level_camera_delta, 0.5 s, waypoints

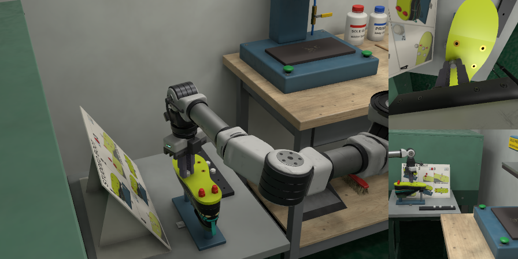R -46 757 1053, 0 100 0, 72 0 70, 15. Base. Camera 1717, -2 51 86, 100 3 0

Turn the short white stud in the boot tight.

R500500500499629501485 B500500500
